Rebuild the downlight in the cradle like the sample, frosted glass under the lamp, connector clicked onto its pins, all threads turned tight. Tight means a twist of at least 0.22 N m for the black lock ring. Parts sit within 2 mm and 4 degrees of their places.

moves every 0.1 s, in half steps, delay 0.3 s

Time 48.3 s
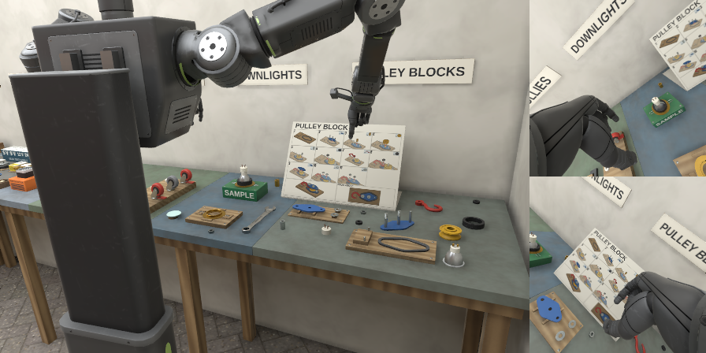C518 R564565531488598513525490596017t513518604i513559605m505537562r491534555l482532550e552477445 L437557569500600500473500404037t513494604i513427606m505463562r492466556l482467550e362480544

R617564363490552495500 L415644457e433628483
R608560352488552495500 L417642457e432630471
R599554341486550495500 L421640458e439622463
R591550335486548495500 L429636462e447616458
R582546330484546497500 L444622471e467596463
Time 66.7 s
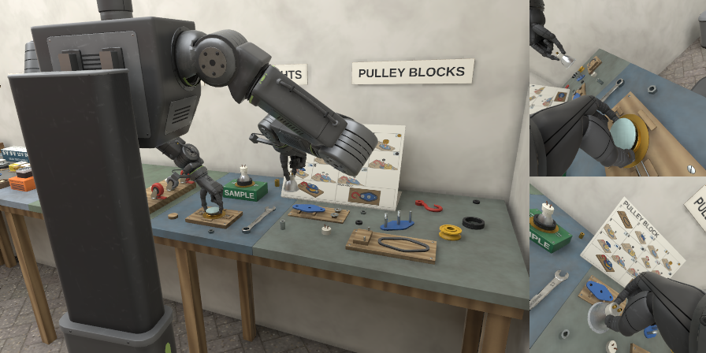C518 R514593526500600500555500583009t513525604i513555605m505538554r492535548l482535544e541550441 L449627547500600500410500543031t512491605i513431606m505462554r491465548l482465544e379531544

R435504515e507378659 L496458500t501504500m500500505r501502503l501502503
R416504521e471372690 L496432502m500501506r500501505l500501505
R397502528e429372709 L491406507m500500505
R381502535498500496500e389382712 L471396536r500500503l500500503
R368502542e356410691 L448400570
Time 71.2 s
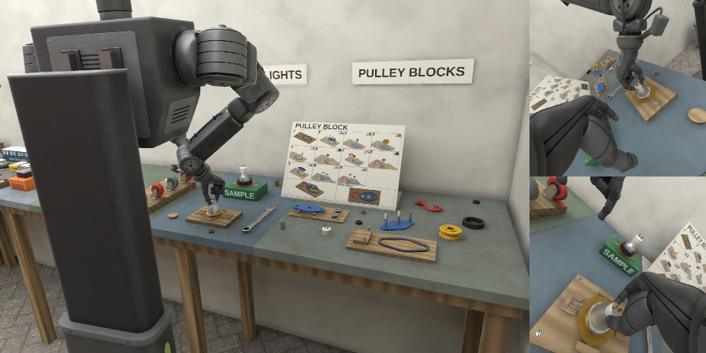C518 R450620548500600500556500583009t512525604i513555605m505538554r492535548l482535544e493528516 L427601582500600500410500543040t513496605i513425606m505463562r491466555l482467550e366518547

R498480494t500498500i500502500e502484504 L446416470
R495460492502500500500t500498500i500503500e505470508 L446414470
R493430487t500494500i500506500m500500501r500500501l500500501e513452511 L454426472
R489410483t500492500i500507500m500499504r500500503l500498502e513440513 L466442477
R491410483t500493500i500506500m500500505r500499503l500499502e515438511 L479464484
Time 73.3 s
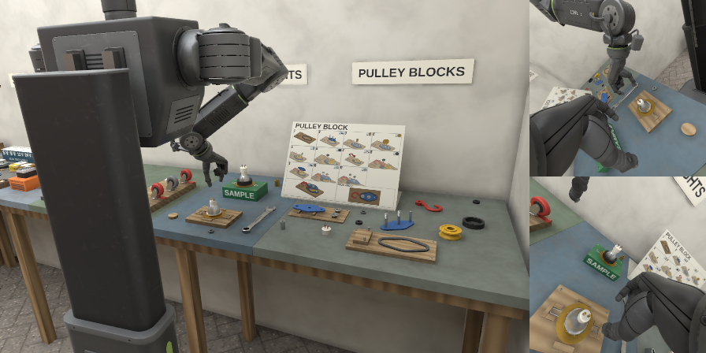C518 R456601546500600500560499580025t512514604i513565605m505537562r492534555l482532550e503514517 L424581577501600500412500548040t513496605i513425606m505463562r491466555l482467550e357502549

B524475435
B527473429
B528471425
B529470421
B530469419
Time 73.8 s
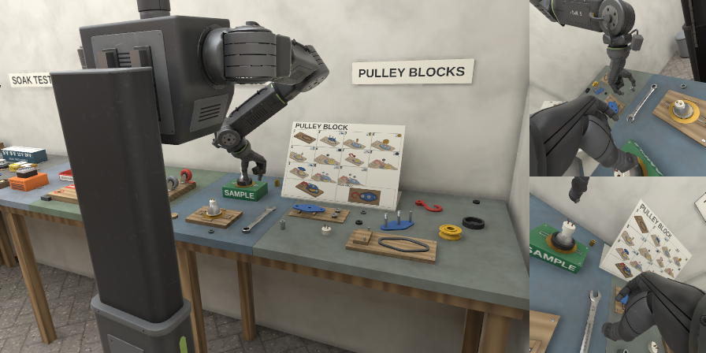C518 R490601544500600500575500566025t512514604i513565605m505537562r492534555l482532550e530514507 L465581582500600500423500564040t513496605i513425606m505463562r491466555l482467550e393502567

B531468416
B532467415
B532467415
B531468416
B530468417
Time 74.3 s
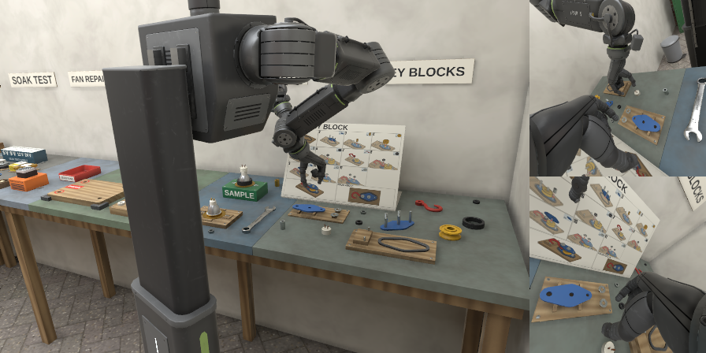C518 R537601530500600500591500542025t512514604i513565605m505537562r492534555l482532550e565514483 L524581573500600500445500584040t513496605i513425606m505463562r491466555l482467550e450502580

B530469420
B529471423
B527473427
B525474432
R496498498 B523476439
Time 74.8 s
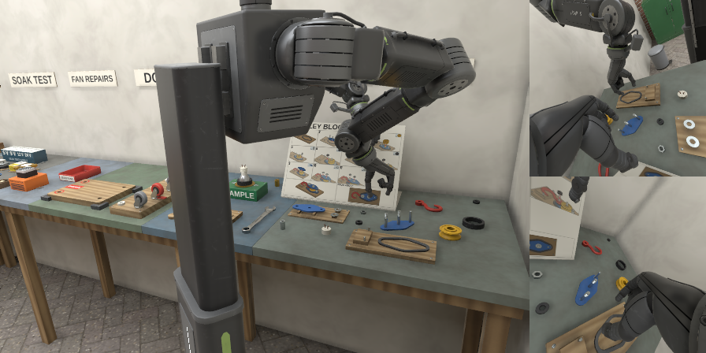C518 R577601505500600500599500515025t512514604i513565605m505537562r492534555l482532550e592514448 L576581549500600500470500596040t513496605i513425606m505463562r491466555l482467550e512502575

B521479445
B519482451
B516485459
B513488467
B509491475
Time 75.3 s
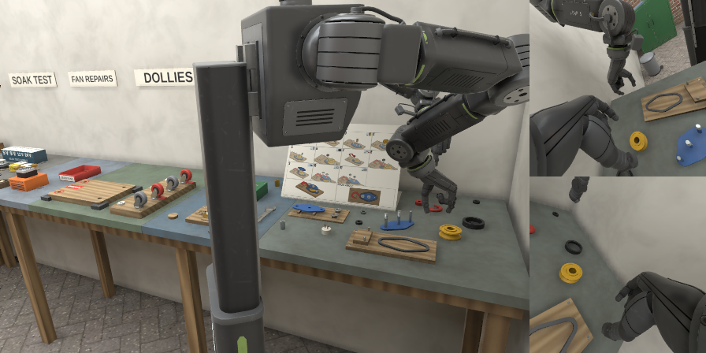C518 R607601470500600501599500488025t512514604i513565605m505537562r492534555l482532550e605514415 L618581513500600500497500600040t513496605i513425606m505463562r491466555l482467550e558502558

B506494484
B503497493
hold
hold
hold
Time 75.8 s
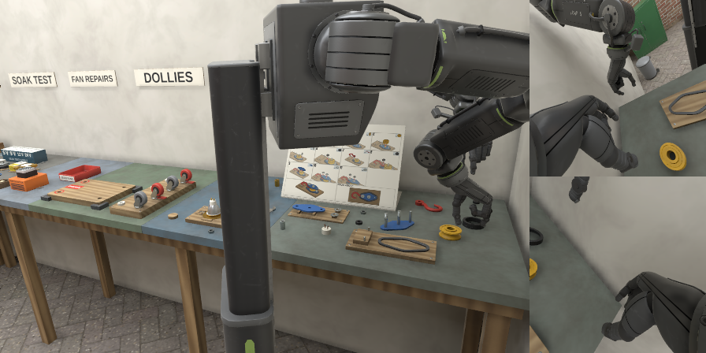C518 R616601453500600501597500477025t512514604i513565605m505537562r492534555l482532550e609514399 L633581495500600500508500600040t513496605i513425606m505463562r491466555l482467550e578502547

hold
hold
hold
Lt500501500i500498500m500500502r500500501
Lt500505500i501494500m499498515r500502508l500500502
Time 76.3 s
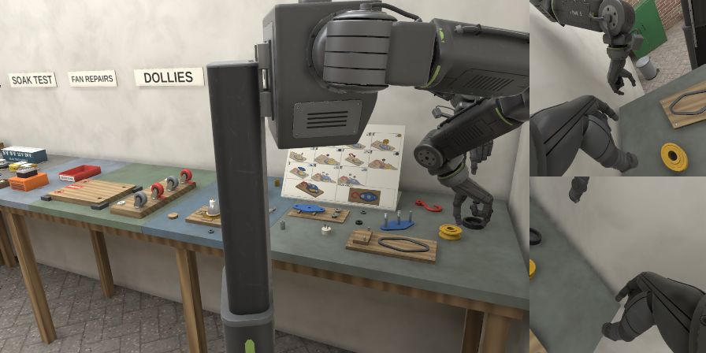C518 R616601454500600500597500477025t512514604i513565605m505537562r492534555l482532550e609514399 L632581495500600500508500600040t513496605i513425606m505463562r491466555l482467550e579502546

Lt500510500i503489500m498485533r499498527l501501517
Lt500512499i505488499m498458539r496467545l499485537
Lt500509499m499454528r499450539l493457537
Lm500467511r499448518l493446518
Lm500481500r500475502l496463502
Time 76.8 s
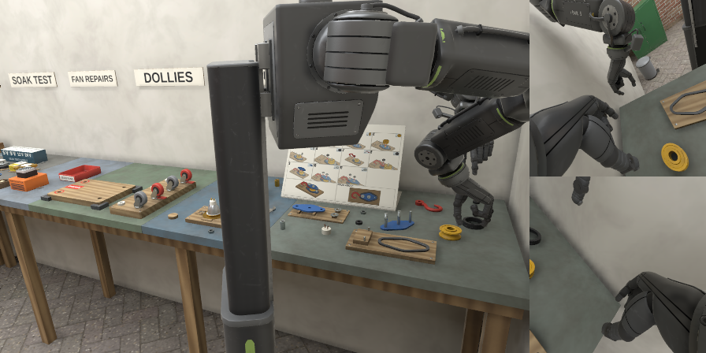C518 R616601453500600500597500477025t512514604i513565605m505537562r492534555l482532550e609514399 L633581495500600500508500600049t512501605i514419606m504462578r491469565l482468554e579502546

Lm500491499r500487498l500481494
hold
Ll500496498
hold
hold
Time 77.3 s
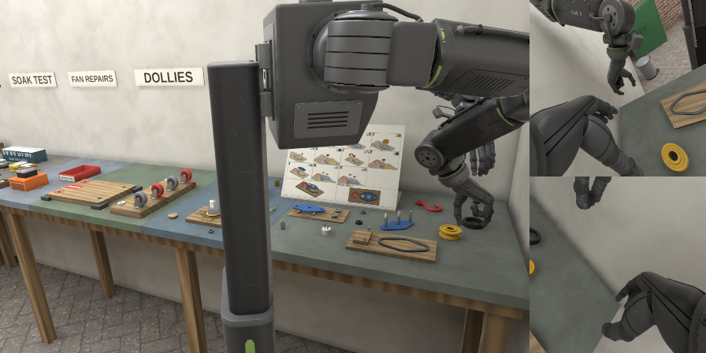C518 R616601453500600500597500477025t512514604i513565605m505537562r492534555l482532550e609514399 L633581495500600500508500600081t513510603i518412605m503412605r490415603l476416588e579502546

hold
L507512511500488500500t500493501i500503501m500503500r500503500l500502501
L520526526500474500500i500505501m500505500r500505500l500503502
L540552551500452500500i500504500m500505500
L558572573500434500500i500502500m500505500r500504500
L573594590500416500500i500499499m500503500l500503501
L579606597502406500500i500497498
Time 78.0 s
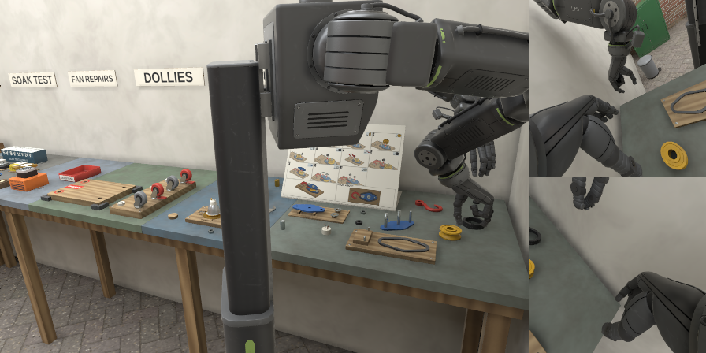C518 R616601453500600500597500477025t512514604i513565605m505537562r492534555l482532550e609514399 L633582496500600500506500600081t513507604i518414605m503412605r490412603l476413586e579503546

L571616590502404498500i500497499
L556620573502406498500
L536606547502422498500l500499500
L518586526502442498500
L505554510502464498500i500497499
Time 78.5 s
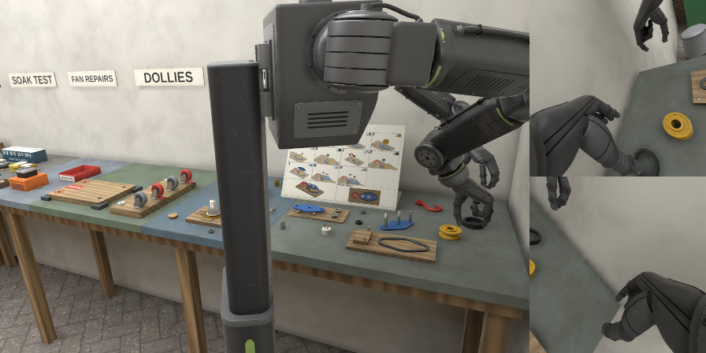C518 R616601453500600500597500477025t512514604i513565605m505537562r492534555l482532550e609514399 L646598510499600499459500591071t513503604i517421607m503418605r490417603l476418588e579514545

L500528502i500496498l501501500
hold
hold
hold
hold
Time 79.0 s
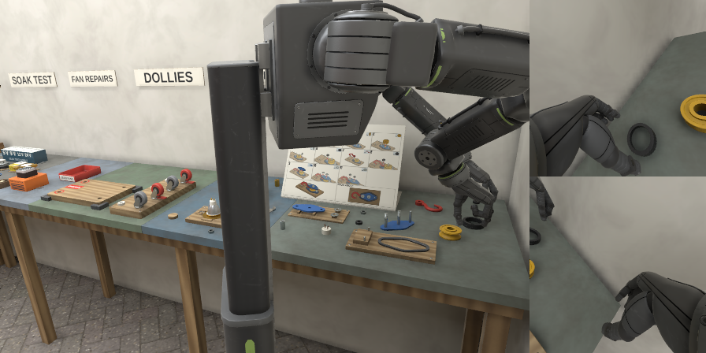C518 R616601453500600500597500477025t512514604i513565605m505537562r492534555l482532550e609514399 L652616518499600499425500566071t513503604i517422607m503418605r490417603l476417588e580524541

Li500497499l500499500
Li500496498
Ll500500501
Li500497499
Li501496498
hold
Li500497499
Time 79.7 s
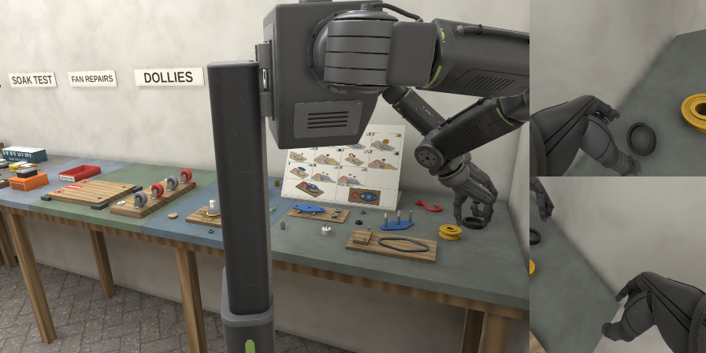C518 R616601453500600500597500477025t512514604i513565605m505537562r492534555l482532550e609514399 L652616518500600500423500564071t513503604i517421607m503418605r490417603l477416588e580524541

Li500496498
L498500496
L498510494500496498500i500497499
L499526488500492498500i500496498
L499548484500488500500
L502564480500486500500i500497499
L501568484502488500500i501496498
L499562490
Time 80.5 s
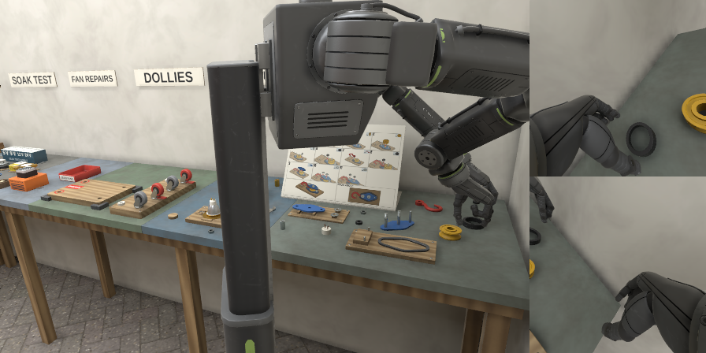C518 R616601453500600500597500477025t512514604i513565605m505537562r492534555l482532550e609514399 L652618518500600500422500563071t513503604i517421607m503418605r490417603l477419589e580525541

L496548494i500497499
L496534496i500496498
L496520498i500497499
Li500496498
hold
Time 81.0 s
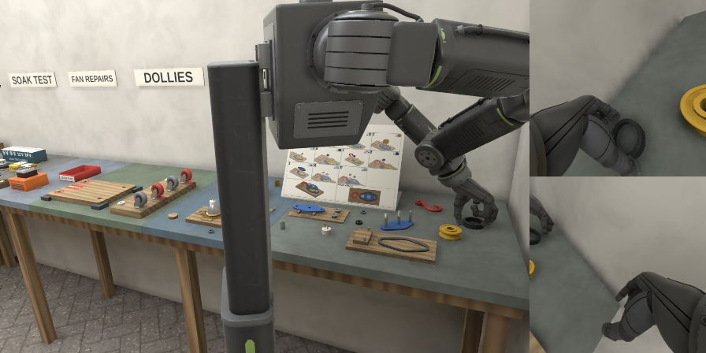C518 R616601453500600500597500477025t512514604i513565605m505537562r492534555l482532550e609514399 L653629516500600500418500558071t513503604i518421607m503418605r490417603l477419589e580536534

Li500497499
Li500496498
hold
Li500497499
Li501496498e494510498
L498496496e488518499
Li500497499e482526501
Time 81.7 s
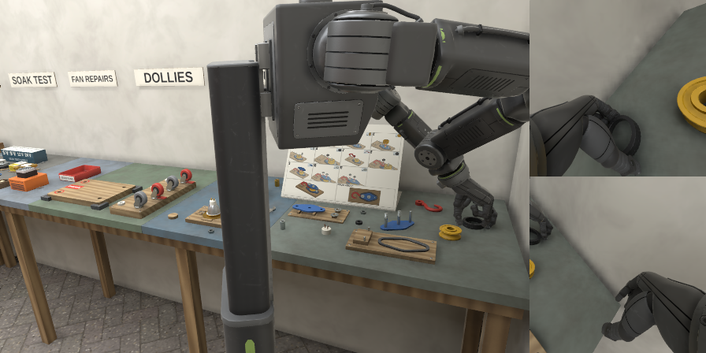C518 R616601453500600500597500477025t512514604i513565605m505537562r492534555l482532550e609514399 L653633516500600500418500557071t513503604i517421607m503418605r490417603l477418589e580539531

Li500496498e480528500
Le478532498
Li500497499e476534496
Li500496498e477536492
Le477538490
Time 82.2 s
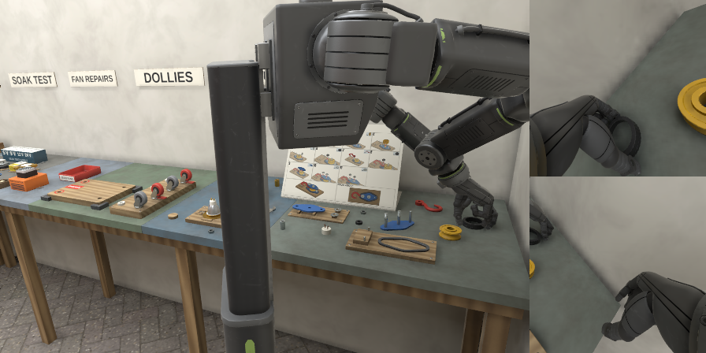C518 R616601453500600500597500477025t512514604i513565605m505537562r492534555l482532550e609514399 L653633515500600500418500558071t513503604i517421607m503418605r490417603l477418589e578541532

Li500497499e477538486
Li500496498e477540482
Le480540476
Li500497499e480540472
L498496500i501496498e483538467
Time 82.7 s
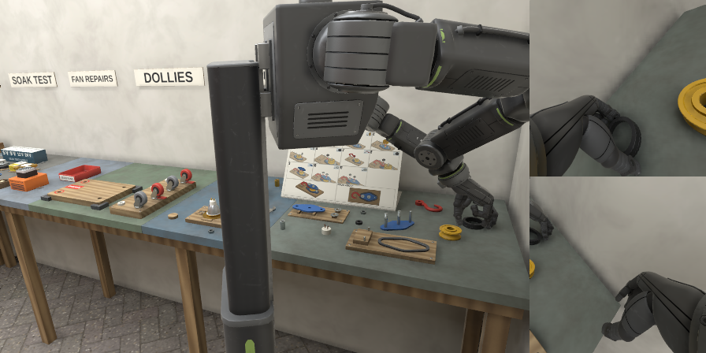C518 R616601453500600500597500477025t512514604i513565605m505537562r492534555l482532550e609514399 L653633515500600500418500558071t513503604i517421607m503418605r490417603l477418589e573548532

Le487538463
Li500497499e489536457
Li500496498e494534453
L498498500500498498500t500498500i500499499r500499500l500501500e496530450
Lt500494500i500496498m500505500r500504500l500505502e499522456
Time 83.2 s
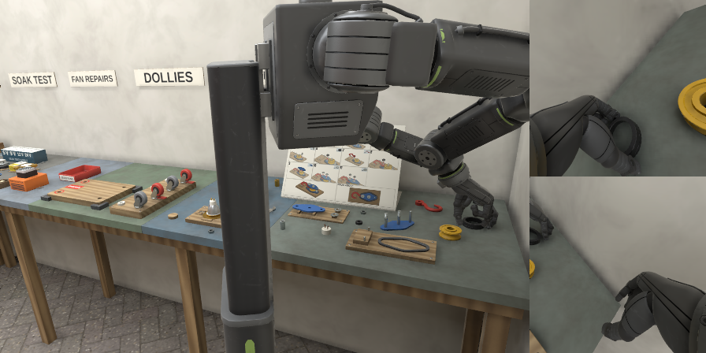C518 R616601453500600500597500477025t512514604i513565605m505537562r492534555l482532550e609514399 L653633515500600500418500558071t513503604i518421607m503418605r490417603l477418589e569556527

L496500500t500494500i500496498
L496498500502500500500t500494500i500495498m500505500l499506501
Lt500494500i500496498m500505500r500504500l499505500
L498496500500502500500t500494500m500505500r500504500
Lt500494500i500493498m500505500r500504500l500501499
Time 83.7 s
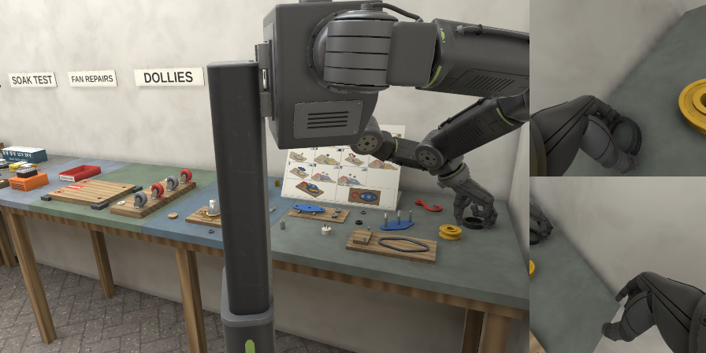C518 R616601453500600500597500477025t512514604i513565605m505537562r492534555l482532550e609514399 L653633515500600500418501557063t513498604i517421607m503422605r490420603l477425592e567561519

Lt500496500i500498500m500501500l500496500
Lt500488500i500505502m500503500l500494500
Lt501480498i500511502m500506499
Lt501480497i500510501m500508499
Lt500482497i500508500m501512498
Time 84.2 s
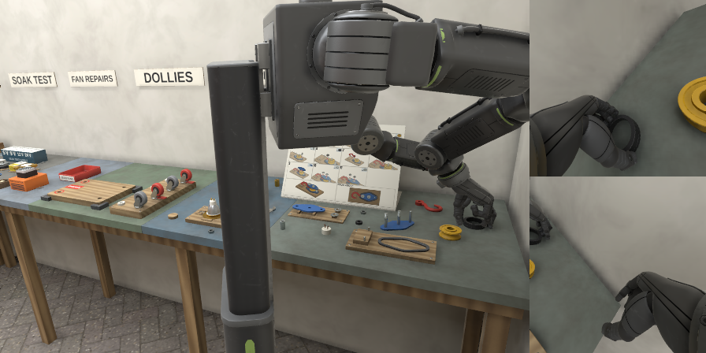C518 R616601453500600500597500477025t512514604i513565605m505537562r492534555l482532550e609514399 L653633516500600500418500558061t513493604i517415606m503425605r490425602l477426592e567561519

Lt500482497m501514498r500502500l500501500
Li500508500
L498498498500498500500i500507500
L496488496
L496470496
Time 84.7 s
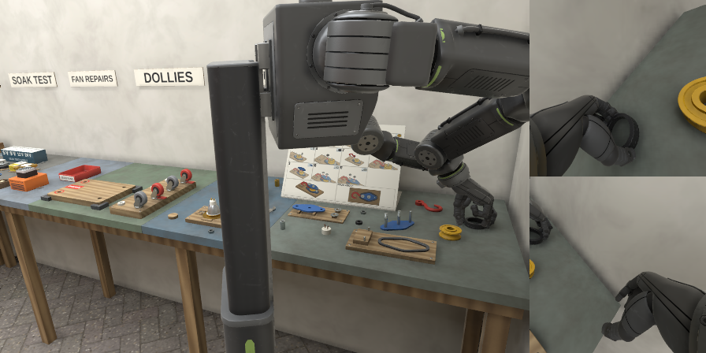C518 R616601453500600500597500477025t512514604i513565605m505537562r492534555l482532550e609514399 L653633516500600500418500558054t513489604i518422607m503423605r490426602l477425592e567561519

L496440498
L496408500
L484384501
L466368503
L431378507e423510556
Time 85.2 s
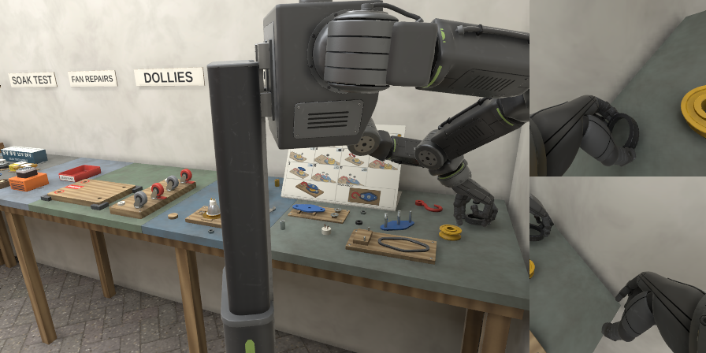C518 R616601453500600500597500477025t512514604i513565605m505537562r492534555l482532550e609514399 L653628516500600500418500557053t514489605i518423606m503423605r490427603l477428593e565562520

L397402514e399514558
L366432519
L350458522
L348474522t499481497i499506501m501513499
L354482520
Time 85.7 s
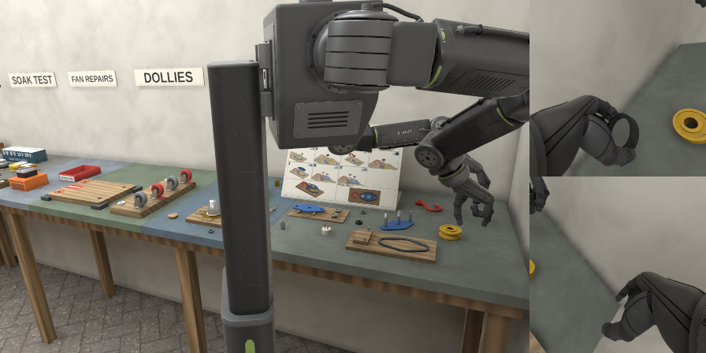C518 R616601453500600500597500477025t512514604i513565605m505537562r492534555l482532550e609514399 L643606517501600500418501557053t514489605i518423606m503423605r490427603l477428593e553564530

L376488516
L405490512
L437494507
hold
L484498501
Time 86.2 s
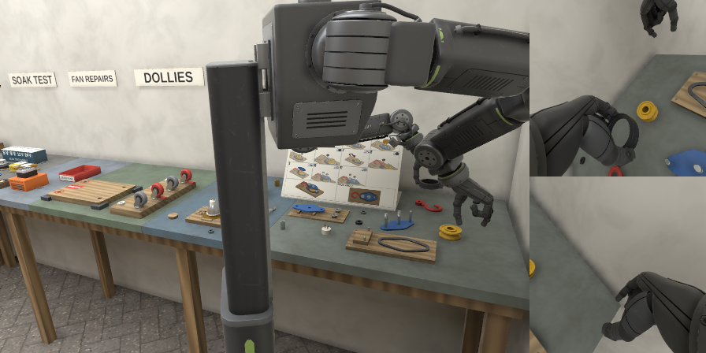C518 R616601453500600500597500477025t512514604i513565605m505537562r492534555l482532550e609514399 L616601522501600500418501557054t513489604i517423606m503423605r490427603l477428592e526564540

hold
hold
hold
B500500501
B497500506
B493501515
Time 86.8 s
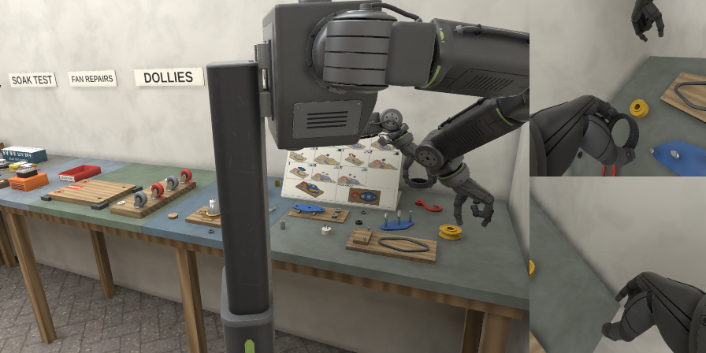C518 R616601453500600500597500477025t512514604i513565605m505537562r492534555l482532550e609514399 L610601523500600500418500557054t513489604i517423606m503423605r490427603l477427592e518562542

B487502526
B482502537
B478502547
B474502556
B470502563
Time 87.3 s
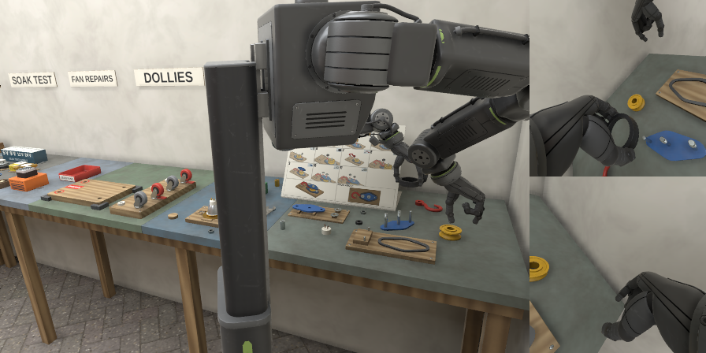C518 R614602457500600501598500481025t512514604i513565605m505537562r492534555l482532550e608514403 L604601527500600500416500554054t513489604i517423606m503423605r490427603l477427592e511562542

B467502569
B465502575
B463502579
B462502581
B462502582
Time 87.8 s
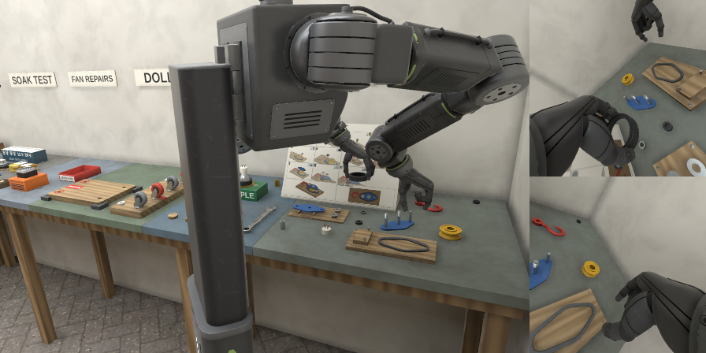C518 R590601480500600500600500505025t512514604i513565605m505537562r492534555l482532550e599514423 L564601545500600500405500532054t513489604i517423606m503423605r490427603l477427592e475562539

B462502582
B463502580
B464502576
B466502572
B469502566
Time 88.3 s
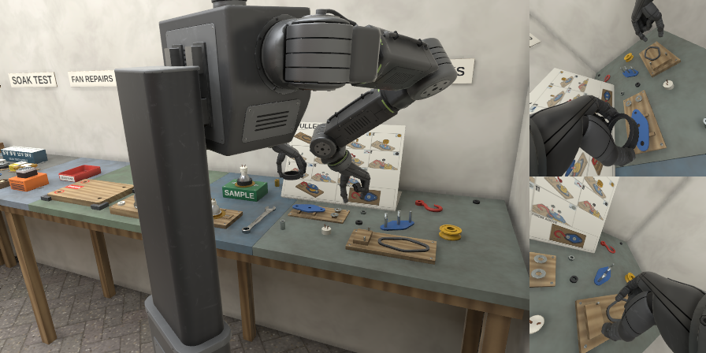C518 R554601499500600500594500534025t512514604i513565605m505537562r492534555l482532550e580514447 L510601554500600500400500503054t513489604i517423606m503423605r490427603l477427592e428562522

B473502558
B477502550
B481502541
B486502531
B491501520
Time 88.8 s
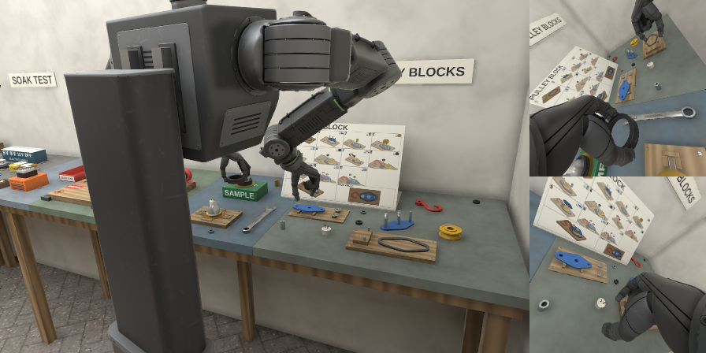C518 R524601506500600500584500554025t512514604i513565605m505537562r492534555l482532550e558514462 L469601549501600500402501480054t513489604i517423606m503423605r490427603l477427592e393562497

B496500509
hold
hold
L494518506500490500500 B500500500
L485536513500480500500
